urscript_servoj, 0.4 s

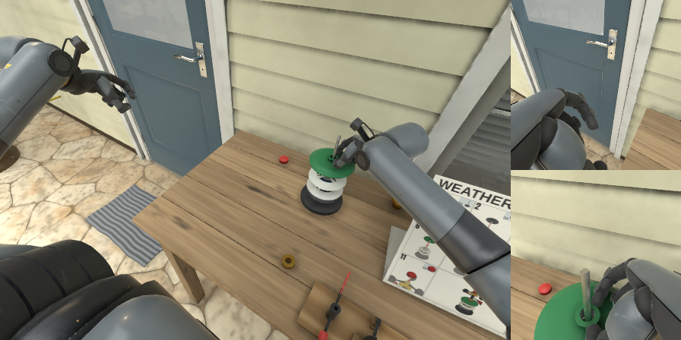R joints 64 14 -55 69 50 -53 67, 677 160 941, -16 53 -83, 99 13 -11, 12, tips 17 26 108, 25 64 110, 6 45 64, -14 43 57. L joints -40 66 58 105 82 -68 50, 396 656 1084, 40 -41 -82, -61 -79 10, 24, tips 17 -18 107, 26 -74 109, 6 -43 75, -13 -40 67. Torso joints 643. Base. Head 36 44. Camera 117 48 1402, 58 42 -70, 58 -81 0
servoj([1.1097, 0.2398, -0.9547, 1.1983, 0.8645, -0.9299, 1.1624]) # right
rq_move(223) # right
set_thumb([0.017, 0.026, 0.108]) # right
set_index([0.025, 0.064, 0.110]) # right
set_middle([0.006, 0.045, 0.064]) # right
set_ring([-0.014, 0.043, 0.057]) # right
servoj([-0.6910, 1.1536, 1.0179, 1.8312, 1.4290, -1.1806, 0.8738]) # left
rq_move(191) # left
set_thumb([0.017, -0.018, 0.107]) # left
set_index([0.026, -0.074, 0.109]) # left
set_middle([0.006, -0.043, 0.075]) # left
set_ring([-0.013, -0.040, 0.067]) # left
set_torso([0.643])
set_base([0.000, 0.000, 0.0000])
set_head([0.6218, 0.7682])

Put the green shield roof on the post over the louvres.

servoj([1.1047, 0.2404, -0.9561, 1.2007, 0.8602, -0.9276, 1.1639]) # right
rq_move(255) # right
set_thumb([0.019, 0.030, 0.106]) # right
set_index([0.024, 0.058, 0.107]) # right
rq_move(192) # left
set_thumb([0.017, -0.018, 0.108]) # left
set_middle([0.006, -0.044, 0.074]) # left
set_base([0.000, 0.000, -0.0002])
